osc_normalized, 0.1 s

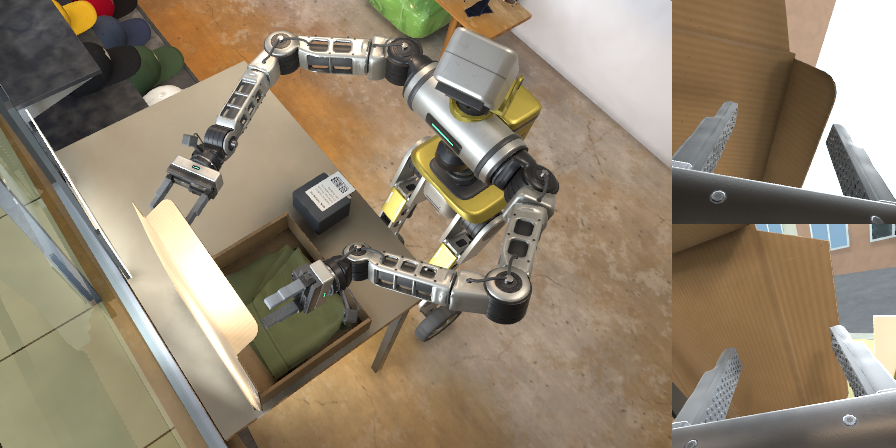R 706 -191 312, 87 50 -1, 50 -87 -1, 75. L 669 144 391, 99 0 17, -17 0 99, 75. Base. Camera 825 475 1403, -32 -36 -88, -81 59 5

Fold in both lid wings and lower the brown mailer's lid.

[0.010, -0.033, 0.011, -0.002, 0.001, -0.017, -0.36, 0.000, 0.000, 0.000, 0.000, 0.000, 0.000, -0.37, 0.000, 0.000, 0.000]
